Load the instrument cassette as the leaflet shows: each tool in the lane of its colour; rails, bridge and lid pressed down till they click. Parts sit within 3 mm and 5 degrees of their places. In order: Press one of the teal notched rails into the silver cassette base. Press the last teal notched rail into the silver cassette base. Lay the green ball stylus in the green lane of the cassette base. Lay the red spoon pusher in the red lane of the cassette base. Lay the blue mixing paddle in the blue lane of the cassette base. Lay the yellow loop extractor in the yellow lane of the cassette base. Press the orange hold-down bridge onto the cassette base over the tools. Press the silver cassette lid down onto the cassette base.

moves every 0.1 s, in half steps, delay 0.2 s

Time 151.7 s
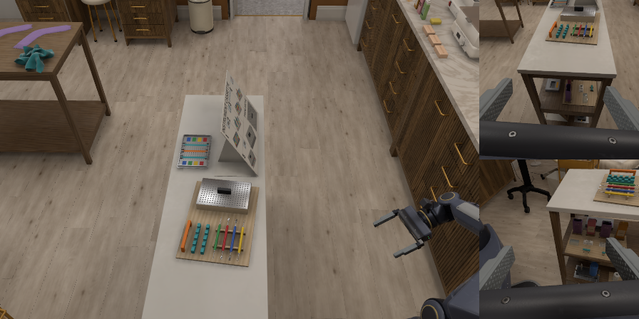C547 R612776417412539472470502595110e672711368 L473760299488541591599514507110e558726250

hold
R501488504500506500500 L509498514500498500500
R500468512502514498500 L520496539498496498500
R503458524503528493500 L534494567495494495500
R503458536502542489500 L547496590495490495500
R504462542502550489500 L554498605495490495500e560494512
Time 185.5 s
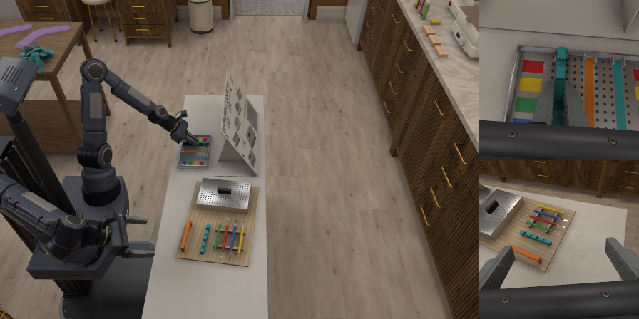C547 R429759410577557528533500406110e315713430 L446822576568574497496500400013e353722577

hold
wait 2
R513512512500488502460 L492476500
R530526525499472504460 L487452505
R544542536497460505460 L489434525
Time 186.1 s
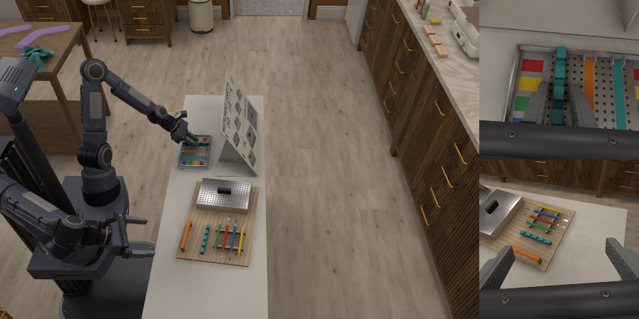C547 R429759410577557528534500406110e315713430 L446822576567574497496500400025e353722577

R554554546495450505500 L496426550500500498500
R560564553495444507460 L506436578499498496500
R560568553493442507460 L517456594501498496500
R560572553493442506460 L522472598
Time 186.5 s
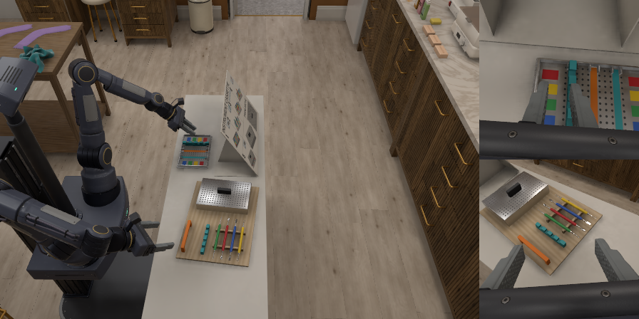C547 R439769419561562550563500422077e329710413 L444808583568573497496500400025e349715564

R559578551493442504500 L522484585499500496500
R559586549493444504500 L515492564
R552588544493450504500 L508496539
R542588534494458501500 L504496520502498498500
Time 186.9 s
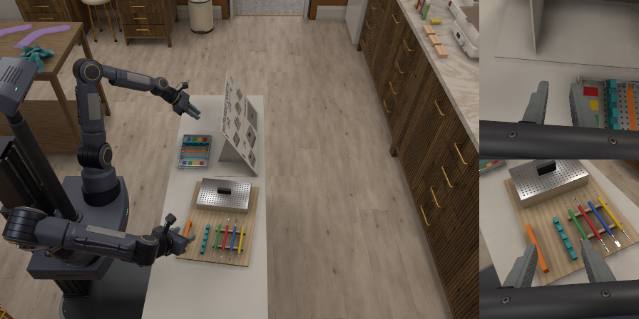C547 R453786430532567567590500457044e358716392 L449803603570571497496500400025e350718571

R529578523496470499500
R515560513496482499500
R506542507498492500500 L498498500
R500520500
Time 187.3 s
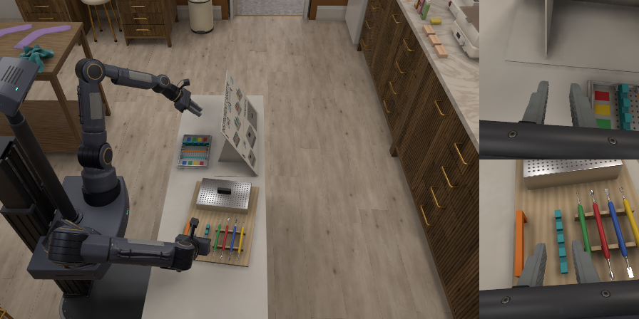C547 R461802437512570570598500483030e383730385 L450802606571571498497500400025e351720573

hold
L498498498
hold
hold
hold
